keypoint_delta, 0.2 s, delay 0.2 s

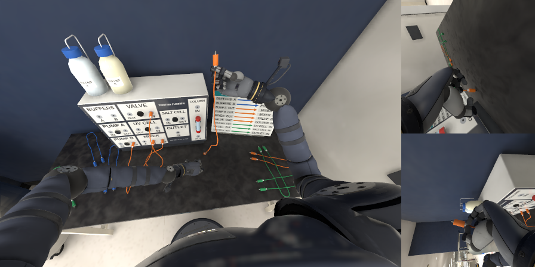R 34 191 398, -85 -50 -19, -41 38 83, 0, tips 17 35 107, 19 51 108, 7 44 65, -10 42 58, -22 41 53. L -35 706 345, 8 56 82, -94 -25 25, 21, tips 17 -22 107, 17 -72 108, 7 -43 74, -10 -41 66, -21 -40 59. Base. Head -16 52. Camera 763, 0 78 62, 100 0 0

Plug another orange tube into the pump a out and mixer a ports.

R500500499502498497498501505t500504498i501495497m500500500r500500500l500500500 L475548538586442516581450489t500500500m500500500r500500500l499500499 B500500500
